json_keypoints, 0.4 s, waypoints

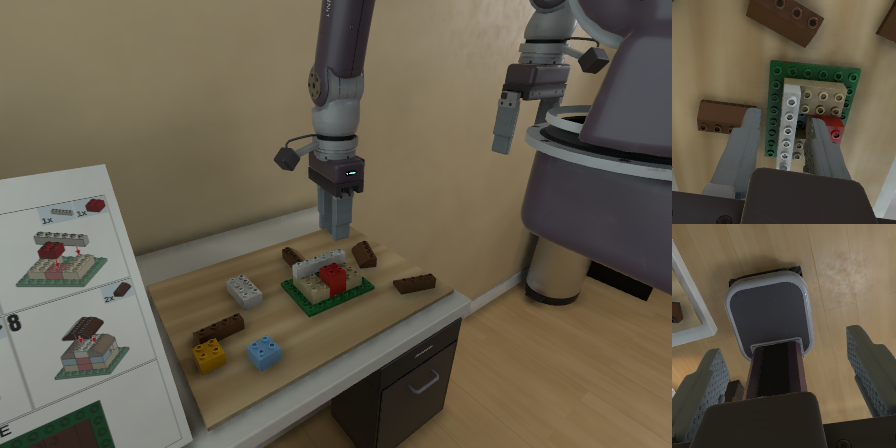R 330 -115 229, 0 0 -100, 0 -100 0, 94. L 426 200 102, 0 1 -100, -100 2 0, 37. Base. Camera -39 471 379, 77 -45 -45, -50 -86 1
{"right": {"points": [330.1, -114.7, 348.6, 329.9, -57.9, 228.5, 329.9, -171.9, 228.7]}, "left": {"points": [426.2, 199.6, 222.3, 397.7, 201.1, 102.4, 454.2, 199.7, 102.2]}, "base": [0.0, 0.0, 0.000]}

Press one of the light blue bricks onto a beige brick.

{"right": {"points": [331.1, -115.2, 348.3, 330.7, -58.4, 228.2, 330.7, -172.4, 228.3]}, "left": {"points": [549.3, 120.2, 192.5, 516.9, 129.6, 72.8, 580.3, 112.8, 72.2]}, "base": [0.0, 0.1, 0.000]}
